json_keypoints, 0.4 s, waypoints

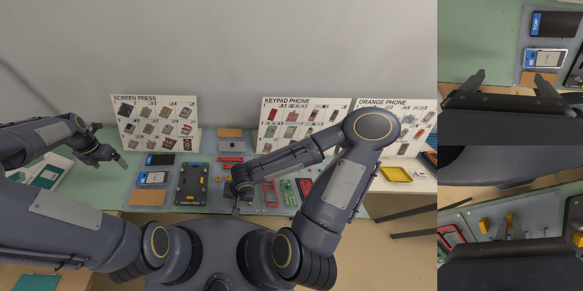R 253 -65 27, 0 0 -100, 13 99 0, 11. L 335 455 143, 0 0 -100, 0 -100 0, 110. Base. Camera 47 4 664, 62 2 -79, 3 -100 0
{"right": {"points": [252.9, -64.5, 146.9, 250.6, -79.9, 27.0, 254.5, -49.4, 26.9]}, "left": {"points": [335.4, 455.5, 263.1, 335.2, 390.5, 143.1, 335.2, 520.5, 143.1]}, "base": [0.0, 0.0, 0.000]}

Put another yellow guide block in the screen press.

{"right": {"points": [267.8, -46.6, 171.6, 264.8, -56.5, 51.6, 269.8, -37.1, 51.6]}, "left": {"points": [335.3, 455.5, 263.0, 335.2, 390.5, 143.0, 335.2, 520.5, 143.0]}, "base": [0.2, -0.1, -0.001]}
